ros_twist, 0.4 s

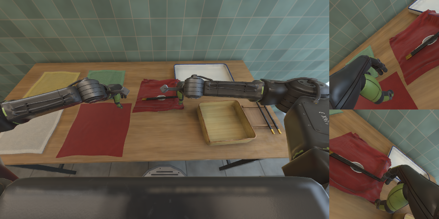R 486 -79 83, 2 3 -100, 100 1 2, 48, tips 15 16 125, 24 79 125, 6 79 125, -10 40 66, -21 39 59. L 457 215 94, 0 -4 -100, -100 0 0, 48, tips 15 -15 124, 24 -78 125, 6 -78 125, -10 -40 66, -22 -40 60. Base. Head 0 57. Camera 93 1 584, 54 0 -84, 0 -100 0

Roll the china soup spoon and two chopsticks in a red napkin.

right_twist: {linear: {x: -0.013, y: -0.018, z: -0.003}, angular: {x: 0.04, y: 0.00, z: 0.00}}
right_gripper: {position: 0.048}
right_thumb: {thumb_x: 0.000, thumb_y: -0.009, thumb_z: 0.000}
right_index: {index_x: -0.001, index_y: 0.003, index_z: 0.000}
right_middle: {middle_x: 0.000, middle_y: 0.003, middle_z: 0.003}
right_ring: {ring_x: 0.000, ring_y: 0.000, ring_z: 0.004}
right_little: {little_x: 0.001, little_y: 0.000, little_z: 0.001}
left_twist: {linear: {x: 0.026, y: -0.099, z: -0.033}, angular: {x: -0.04, y: -0.01, z: 0.02}}
left_gripper: {position: 0.048}
left_thumb: {thumb_x: 0.000, thumb_y: 0.000, thumb_z: 0.000}
left_index: {index_x: 0.000, index_y: 0.000, index_z: 0.000}
left_middle: {middle_x: 0.000, middle_y: 0.000, middle_z: 0.000}
left_ring: {ring_x: 0.000, ring_y: 0.000, ring_z: 0.000}
left_little: {little_x: 0.000, little_y: 0.000, little_z: 0.000}
cmd_vel: {linear: {x: 0.000, y: 0.000}, angular: {z: 0.000}}
head: {pan: 0.00, tilt: 0.00}
